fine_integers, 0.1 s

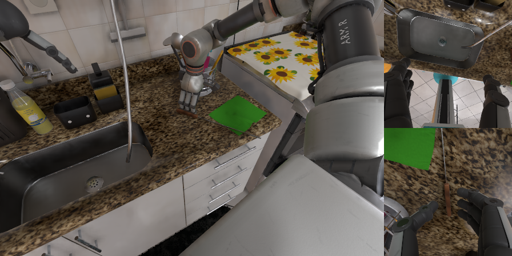R 559 -391 67, 5 2 -100, -45 89 0, 35, tips 0 -27 145, 23 25 147, 0 25 147, -23 25 146. L 604 11 316, 0 0 -100, 0 -100 0, 126, tips 0 76 145, 23 -74 147, 0 -74 147, -23 -74 147. Camera 113 -48 533, 54 -41 -73, -61 -80 0
55941,-39105,6708,-7106,30094,140,3458,0,-2722,14475,2303,2496,14661,0,2505,14691,-2303,2486,14646,60395,1109,31616,31413,6,11,12610,0,7573,14487,2303,-7402,14656,0,-7403,14656,-2303,-7403,14656

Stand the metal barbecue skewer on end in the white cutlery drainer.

56618,-38862,4008,-6984,30154,240,3473,0,-2698,14492,2303,2440,14639,0,2435,14659,-2303,2498,14640,60414,1119,31599,31409,23,3,12610,0,7573,14487,2303,-7402,14656,0,-7403,14656,-2303,-7403,14656
